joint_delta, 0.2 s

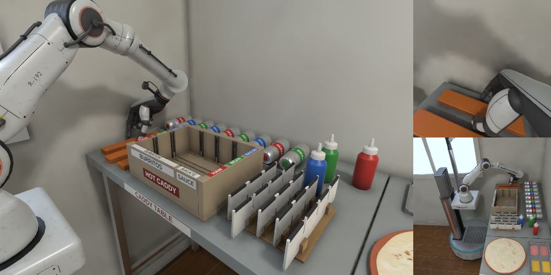R joints -16 44 77 17 91 -110, 554 317 917, -42 0 -91, -1 100 0, 32, tips 21 29 177, 21 104 178, 9 62 105, -14 57 94, -30 55 84. Torso joints 502. Base. Camera 96 -541 1263, 67 64 -36, 69 -73 -1

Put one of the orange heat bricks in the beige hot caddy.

R500509505509486495492t500506500i500494500m500500500r499500499l500500500 B500500500
